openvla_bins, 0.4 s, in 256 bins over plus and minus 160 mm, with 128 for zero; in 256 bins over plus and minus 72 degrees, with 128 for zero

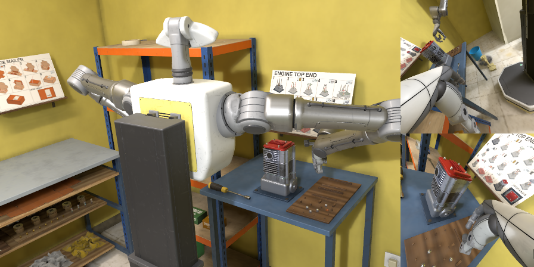R 472 149 1536, 5 94 34, 7 -34 94, 5, tips 17 36 123, 19 66 124, 6 47 80, -11 44 72. L -134 178 1747, 8 95 31, -93 -4 36, 74, tips 9 10 133, 16 -112 134, 6 -47 81, -11 -43 72. Base. Camera 817, -8 -95 -31

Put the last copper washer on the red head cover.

138 161 122 130 155 136 12 128 128 128 128 128 128 128 128 128 128 128 128 128 128 128 128 128 128 182 128 128 128 128 128 128 128 128 128 128 128 128 128 128 128
